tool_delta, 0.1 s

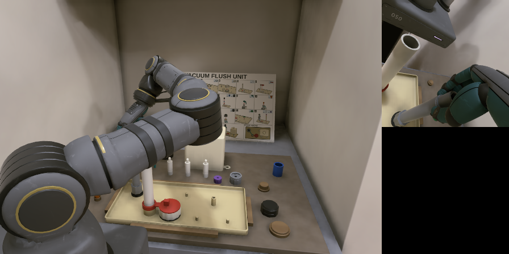R -160 349 685, -1 100 0, -76 0 -66, 16, tips 13 25 104, 18 54 105, 3 55 105. Base. Camera 541, 0 40 92, 100 0 0

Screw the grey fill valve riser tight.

R501502499500500567484t501510498i500493498m500496500 B500500500
